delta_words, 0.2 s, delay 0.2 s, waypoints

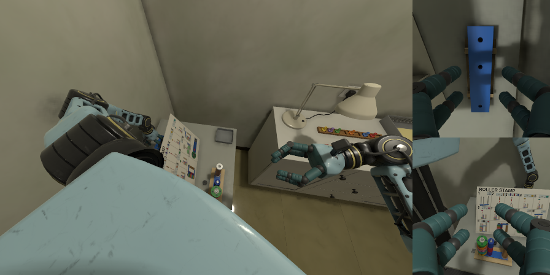R 201 362 133, -94 34 -3, -3 0 100, 32, tips 19 -24 131, 19 24 131, -19 24 131, -19 -24 131. L -328 772 442, 0 100 0, -97 0 24, 48, tips 19 32 131, 19 -32 131, -19 -32 131, -19 32 131. Base. Head 39 58. Camera 836, 0 85 53, 100 0 0

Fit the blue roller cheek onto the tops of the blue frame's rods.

R right 1 open 1t500500500i500500500m500500500r500500499 L right 2 down 32 away 1 tipaway 0 close 1t500500500i500500500m500500500r500500500 B500501499 E499500
